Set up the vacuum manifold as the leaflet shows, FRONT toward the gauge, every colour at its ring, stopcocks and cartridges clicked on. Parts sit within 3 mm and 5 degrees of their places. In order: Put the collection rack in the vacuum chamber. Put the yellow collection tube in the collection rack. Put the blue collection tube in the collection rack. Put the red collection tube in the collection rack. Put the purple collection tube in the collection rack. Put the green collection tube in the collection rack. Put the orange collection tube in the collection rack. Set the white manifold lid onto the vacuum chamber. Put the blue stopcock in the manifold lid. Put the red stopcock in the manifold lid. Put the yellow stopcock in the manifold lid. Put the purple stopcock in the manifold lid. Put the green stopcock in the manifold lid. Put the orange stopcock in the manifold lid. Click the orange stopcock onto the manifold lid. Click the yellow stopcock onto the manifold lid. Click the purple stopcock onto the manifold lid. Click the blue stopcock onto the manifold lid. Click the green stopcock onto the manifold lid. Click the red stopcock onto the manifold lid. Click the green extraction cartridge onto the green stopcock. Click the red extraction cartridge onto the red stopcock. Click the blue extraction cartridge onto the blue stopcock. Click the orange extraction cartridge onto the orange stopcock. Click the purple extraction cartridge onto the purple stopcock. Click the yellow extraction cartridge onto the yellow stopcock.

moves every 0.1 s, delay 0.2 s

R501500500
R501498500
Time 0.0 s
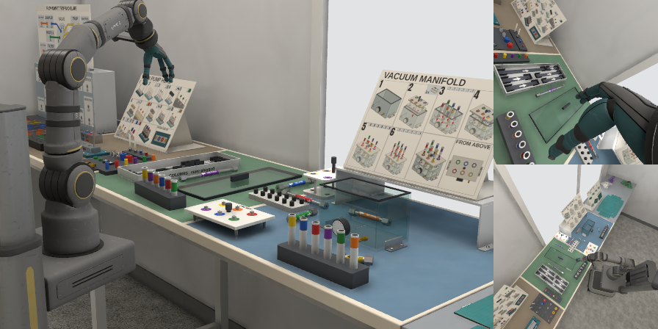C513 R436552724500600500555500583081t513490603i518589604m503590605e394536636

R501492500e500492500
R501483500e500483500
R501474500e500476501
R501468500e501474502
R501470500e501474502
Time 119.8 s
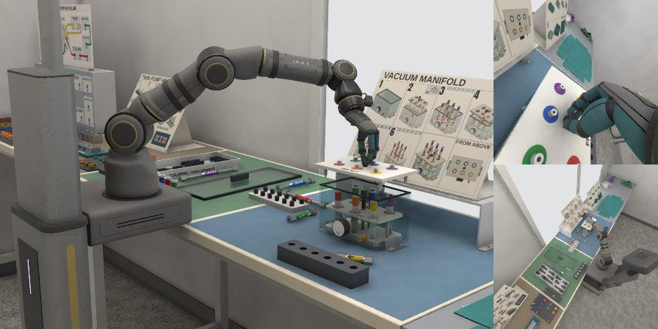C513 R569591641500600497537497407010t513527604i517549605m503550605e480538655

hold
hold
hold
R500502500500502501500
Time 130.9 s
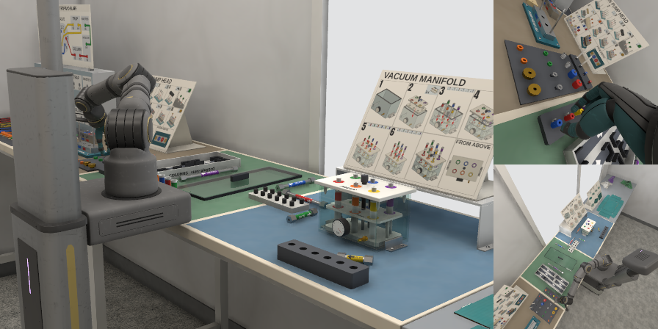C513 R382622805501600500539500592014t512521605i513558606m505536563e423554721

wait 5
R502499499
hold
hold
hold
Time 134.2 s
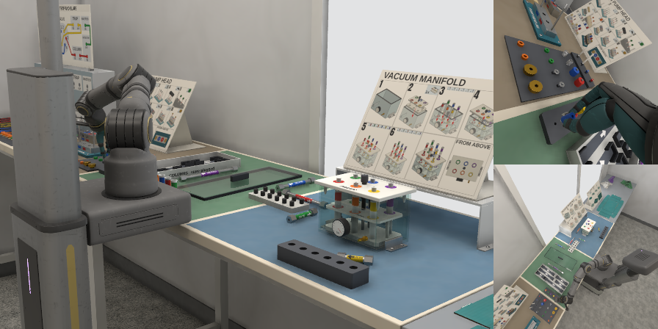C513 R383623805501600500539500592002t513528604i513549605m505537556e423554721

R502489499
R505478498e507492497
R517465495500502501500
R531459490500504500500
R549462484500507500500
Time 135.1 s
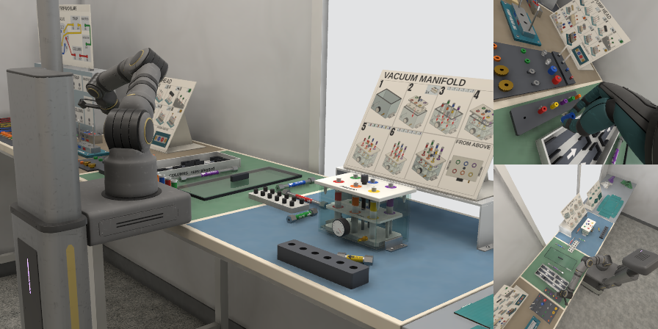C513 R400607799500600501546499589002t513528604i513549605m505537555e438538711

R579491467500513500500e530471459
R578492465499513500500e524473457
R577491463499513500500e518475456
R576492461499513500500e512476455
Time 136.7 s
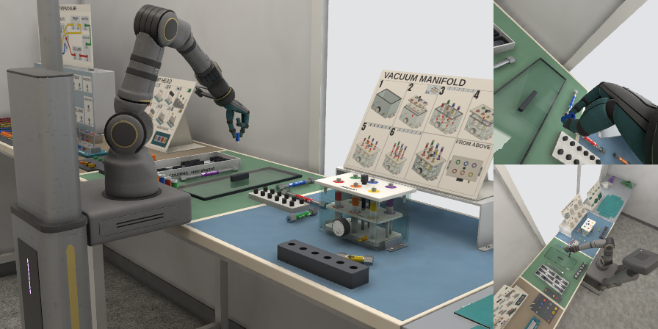C513 R499594741500600500588500547002t513528604i513549605m505537555e444513663

R561491442500513500500
R560492441500513499500
R558492440500513499500e516506481
R557492438500512500500
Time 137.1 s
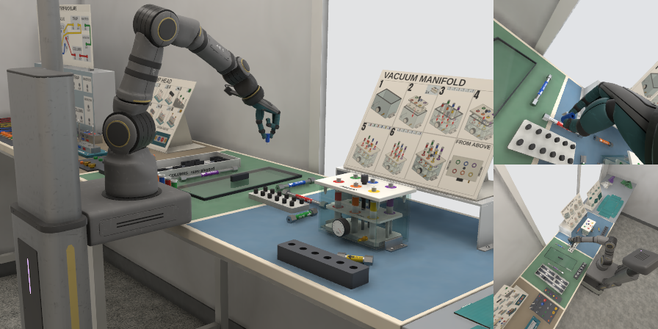C513 R520591721500600500594500534002t513528604i513549605m505537555e446513658

R556491436499513500500
R555491435499513500500
R553491434499513499500
R551492434500512499500e522516477
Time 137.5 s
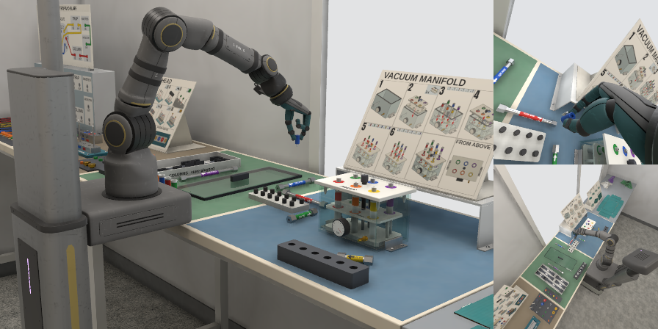C513 R539589699500600500598500519002t513528604i513549605m505537555e452516650

R550492433500512499500
R549492431500512500500
R547492431500512500500
R544495432500512500500
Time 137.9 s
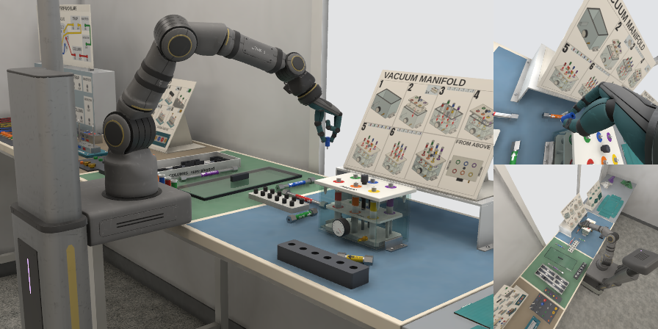C513 R556586676500600501600500505002t513528604i513549605m505537555e460522643

R540500436499511499500
R532512447499509499500e522525486
R524522462499506499500
R514527478
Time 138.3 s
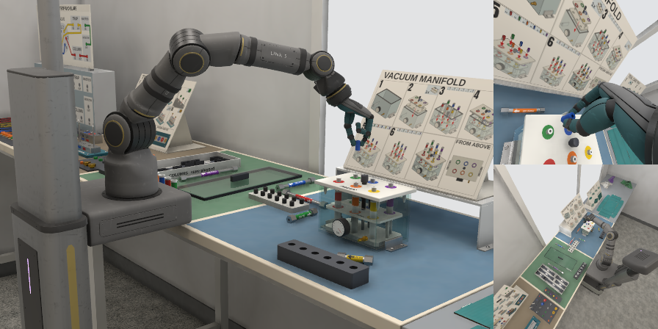C513 R570584653500600501600500491002t513528604i513549605m505537555e468531637

R506525490500502500500
R502516498
hold
R500502501
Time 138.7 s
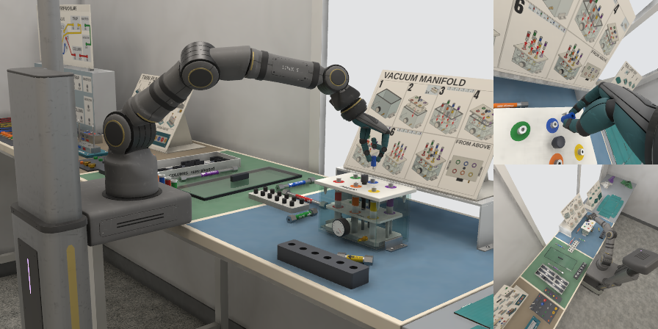C513 R575593645500600500599500487002t513528604i513549605m505537555e472535635

hold
hold
hold
hold
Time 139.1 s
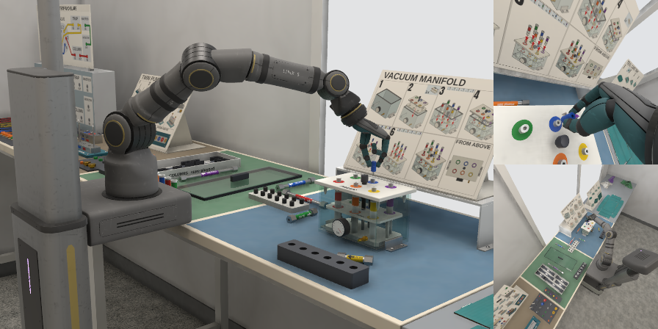C513 R575594645500600500599500487002t513528604i513549605m505537555e472535635

hold
R499500501
hold
hold
R500500501
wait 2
R500502500
R500504500500500499500
R500505499
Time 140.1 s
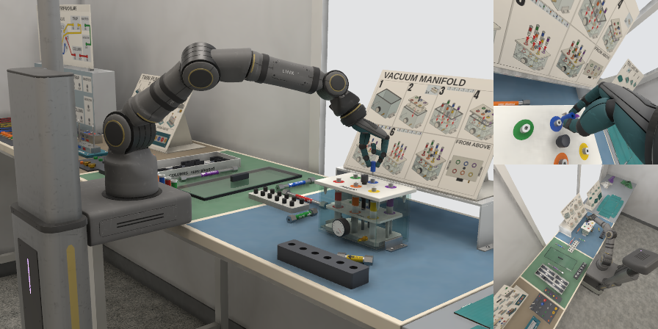C513 R575594645500600500599500487002t513528604i513549605m505537555e472535635

R500504500
R500504500
R500504500
R500505500
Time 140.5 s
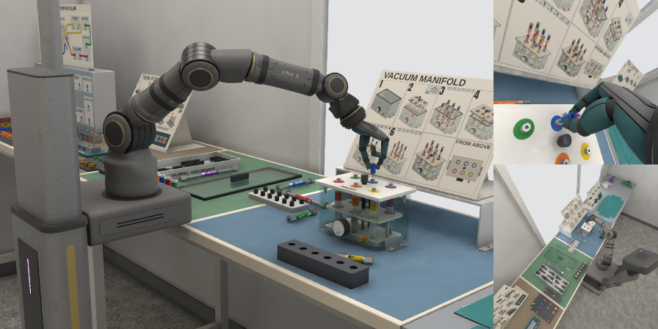C513 R575596645501600500599499487002t513528604i513549605m505537555e471535635

R500506500
R500505501
hold
hold
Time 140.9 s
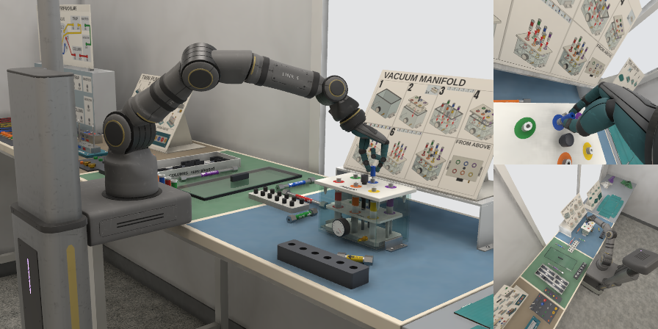C513 R575598645501600500599499487002t513528604i513549605m505537555e472536635

hold
Rt501504499i501497499
Rt500499500i500499500
Ri500501500
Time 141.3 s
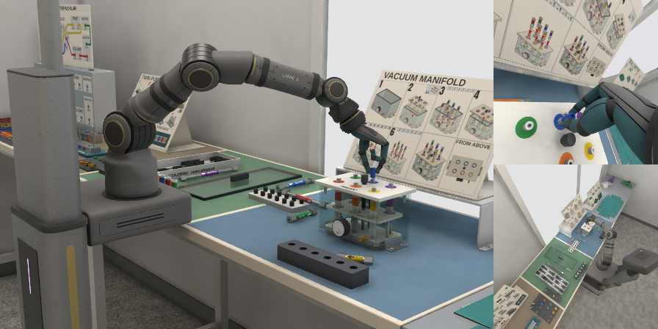C513 R575598645501600500599499487002t513528604i513549605m505537555e472536635

Rt500498500i500501500
Rt500498500i500502500
Rt500497500i499503500
Rt500497500i499504500
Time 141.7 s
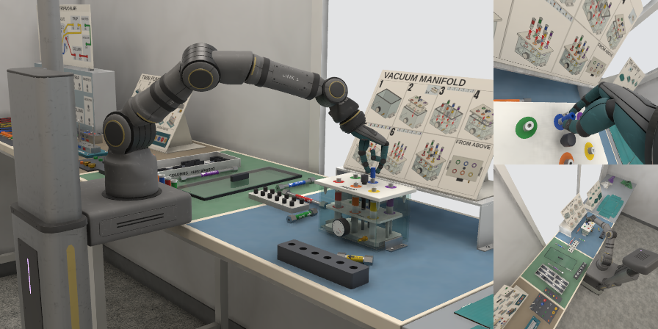C513 R575598645501600500599499487005t513526604i513550606m505537555e472536635

Ri499504500m500499502
Ri500503500m500498503
Rm500500506
R500494500
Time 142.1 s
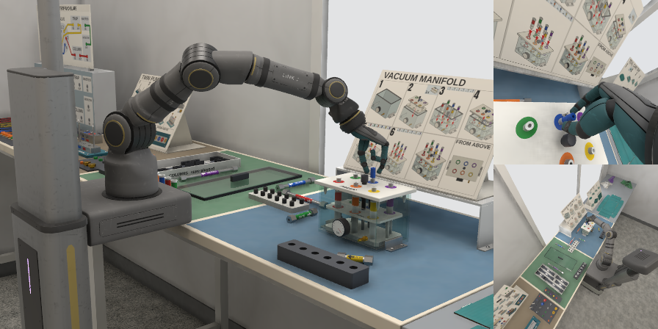C513 R575598645501600500599499487009t512523604i513555606m505536556e472536635

R500484500
R498474505500499500500t500498500i500502500
R493468513500498500500m500501501
R485471528500496500500
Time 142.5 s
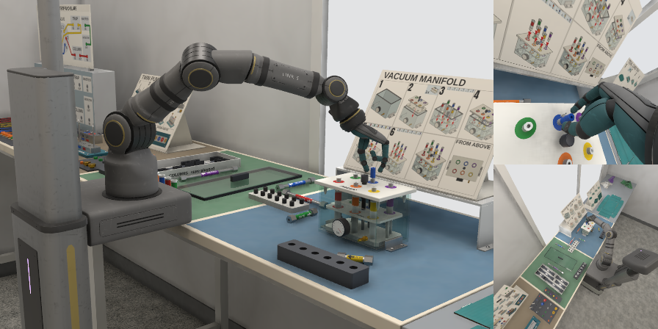C513 R575595645501600500599499487010t512523604i513556606m505536561e471534635

R475480545500493500500m500500501
R467491559500490500500e480477513
R461500567500489501500e479478515
R457506570500488501500e480479517
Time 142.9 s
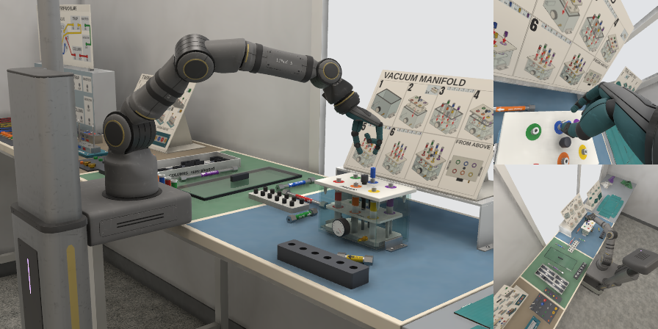C513 R569587655501600500600499492013t512522604i513558606m505537562e465527639

R455508571500488501500e480481520
R453509570500488500500e481483521
R452508569500488500500
R450508568500487501500
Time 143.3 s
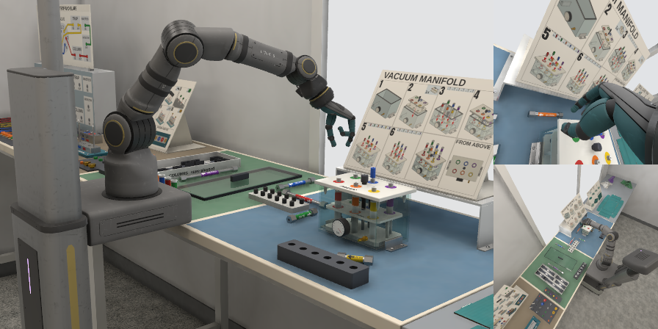C513 R555588680501600500600499506013t512522604i513558606m505536562e458520646

R449508567500487501500
R447509566500487501500
R446509565500488501500e487493520
R445508563500488500500e490495518
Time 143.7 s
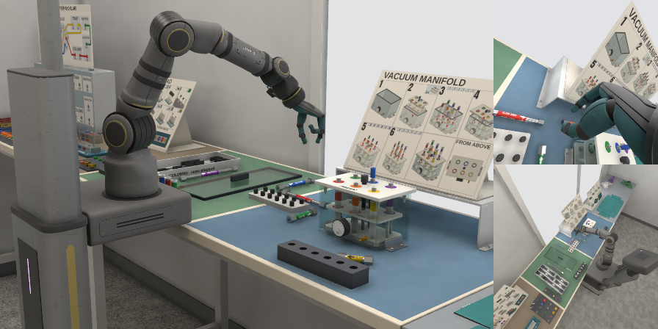C513 R538591703501600500598499521013t512522604i513558606m505536562e452516654

R444508562500487500500
R443508560501487500500
R441509560501487501500
R440509558500487501500
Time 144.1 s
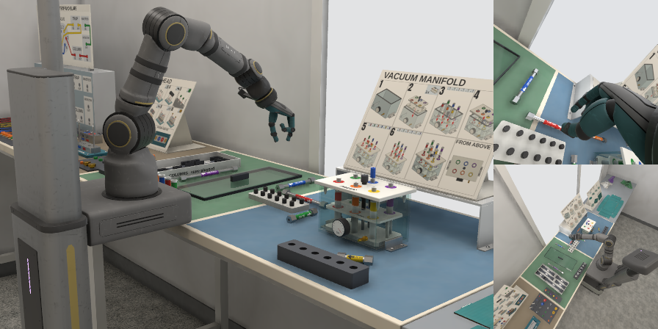C513 R520594726501600500594499535013t512522604i513558606m505536562e449514660

R438508557500487501500e505504519
R437508555500487500500e508506520
R436508553500487500500
R434508552500487500500
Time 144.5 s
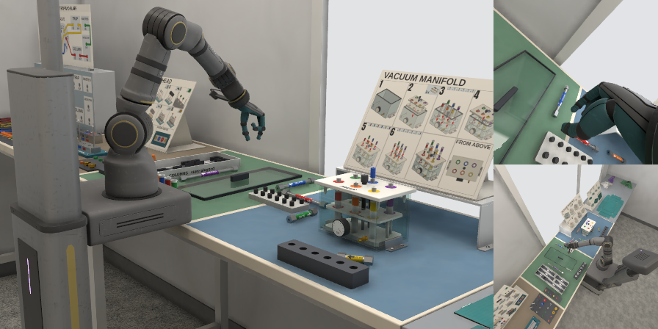C513 R499597746500600500587500549013t512522604i513558606m505536562e450516667

R433508550500487501500
R432509548501487501500
R431509546501487501500e506516537
R430508545501487500500e503519540
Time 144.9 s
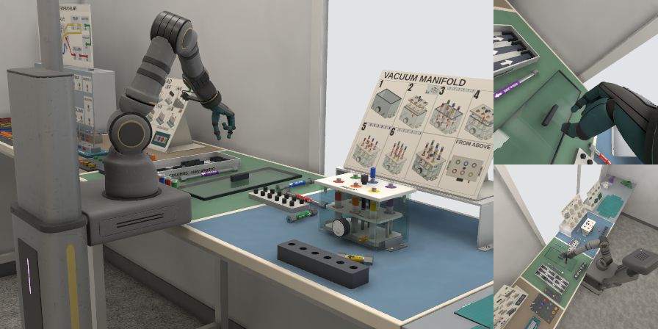C513 R477600765500600499578500562013t512522604i513558606m505536562e453519677

R429508544500487500500e499522542
R428508542500488500500e493523543
R427508540500488500500e487524544
R426508538501487500500e481525543
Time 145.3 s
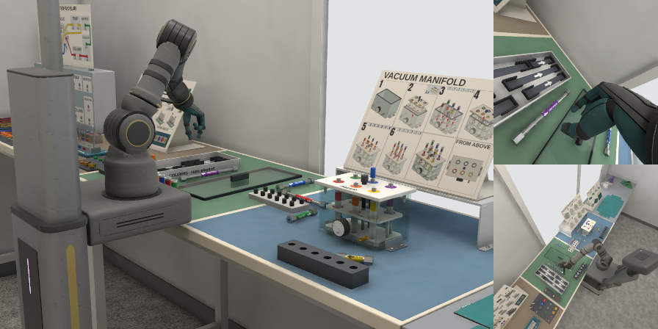C513 R453603781500600499568500573013t512522604i513558606m505536562e454526692

R425508537501487501500e476528542
R424508535501487501500e470530540
R424508533501488500500e465532538
R424510531501488500500
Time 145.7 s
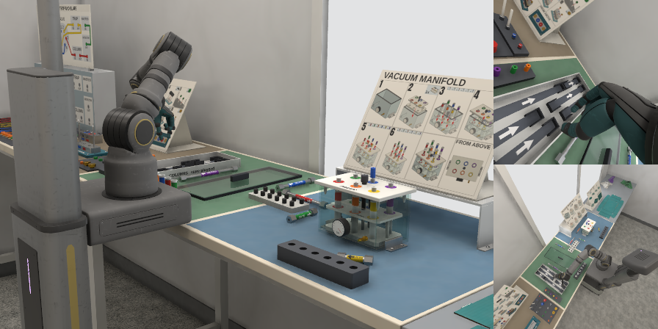C513 R427606795500600499556500583013t512522604i513558606m505536562e446536707

R425512529501488500500
R434519524500489501500
R449528518500492500500
R468533511501494500500
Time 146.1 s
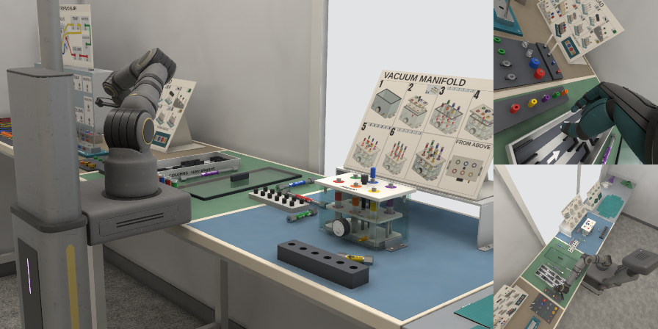C513 R401610807500600499544500590013t512522604i513558606m505536562e432548718

R484531505
R495523502
R500512500
hold
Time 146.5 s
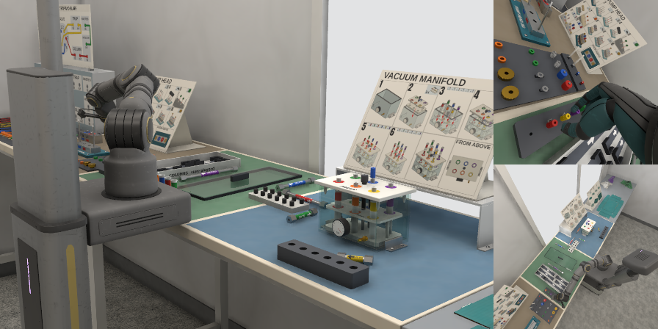C513 R390620811501600500538500592013t512522604i513558606m505536562e425556722

hold
hold
hold
hold
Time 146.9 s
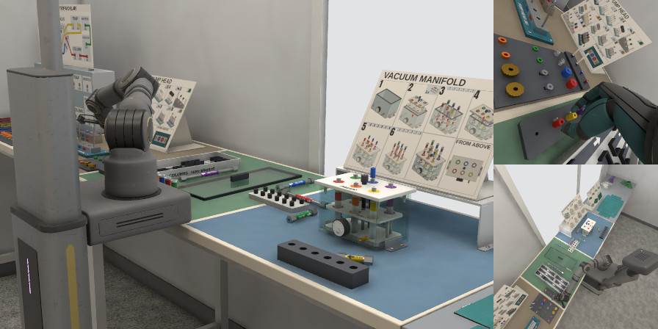C513 R390623811501600500538500592013t512522604i513558606m505536562e425556722

hold
R502499499
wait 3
R501507499
R501515498
R501521498
R501521499
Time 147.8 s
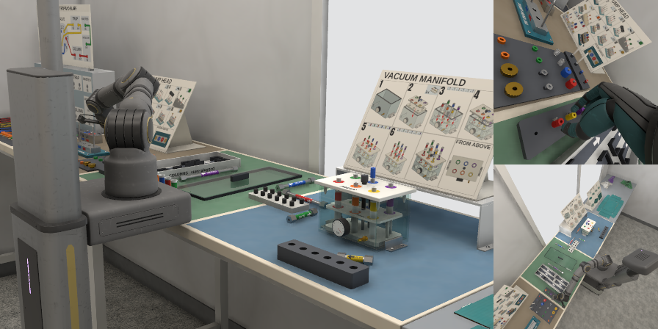C513 R390624811501600500538500592013t512522604i513558606m505536562e425557722

R501515499
hold
hold
Rt500503500i500496500
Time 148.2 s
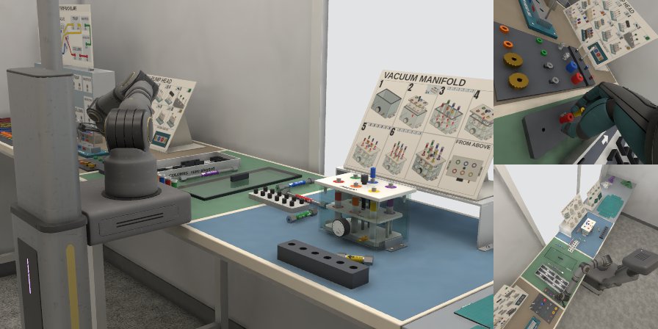C513 R390630810501600500538500592013t512522604i513558606m505536562e424559722

Rt500505500i500494500
Ri500494500
Rt500504500i500493500
Rt500504500i501493500
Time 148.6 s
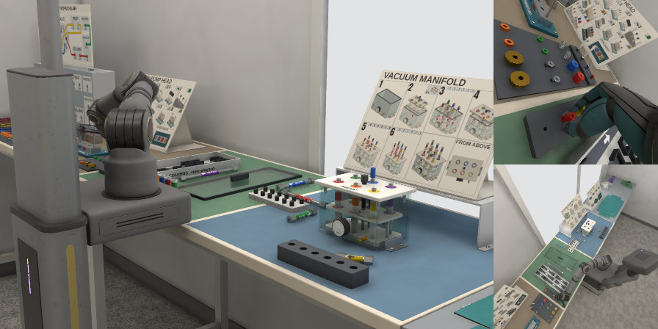C513 R390631810501600500538500592008t512525604i513554606m505536562e425559722

Rt500504500i501493500
Rt501501500i501496499
Rt501505498i501492497m500500499
R501498500t501507498i502491496m500500497
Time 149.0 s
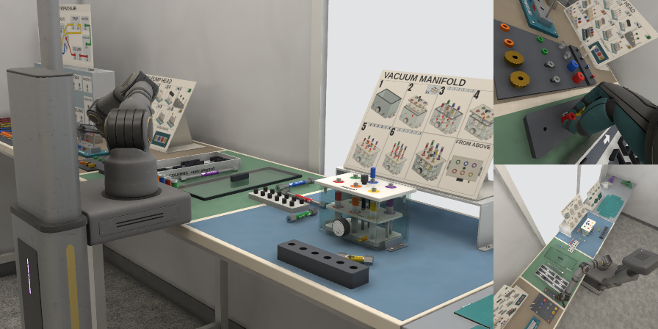C513 R390631810501600500538500592003t512527605i513549607m505536562e425559722

R500492499t501508497i501494497e503500500
R500484499m500500497
R501479499m500500497
R501479500t500506499
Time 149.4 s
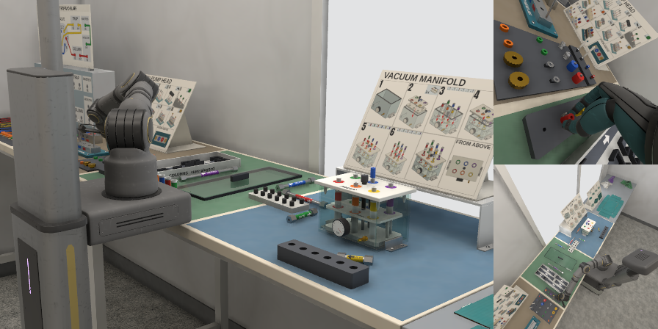C513 R390629810500600500538500592002t513527604i514547606m505536560e425559722

R501486500
Rm500500497
Rt501507498
hold
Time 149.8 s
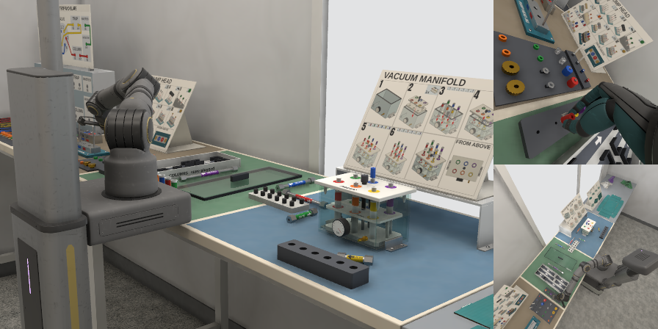C513 R390623810501600500538500592003t513527605i513548606m505537557e426557722

R501499499
hold
hold
R503489499
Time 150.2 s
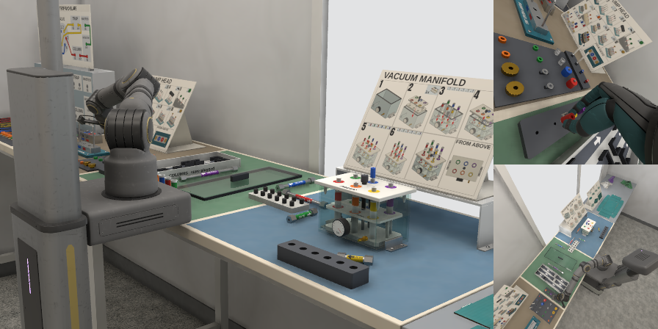C513 R390623810501600500538500592002t513527604i513548606m506537555e426556722

R506478498
R516465495
R529459490
R548462483
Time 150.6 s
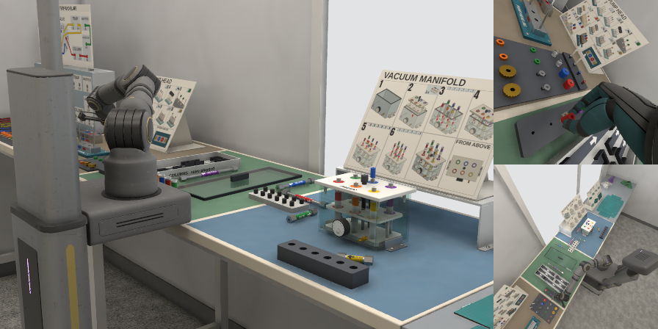C513 R392617810500600500538499592002t513527604i513548606m506537555e427553720

R563469478e548463473
R572478473e552465466
R577485469e549469461
R577489466e543471457
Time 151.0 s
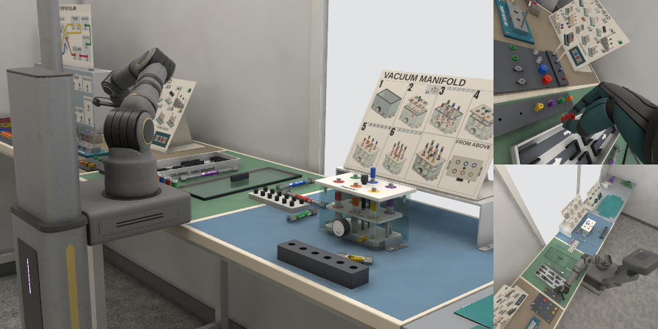C513 R410606803500600501538499592002t513527604i513548606m506537555e442540712

R577490465
R576491463
R576491461499500501500
R575491459e524483449
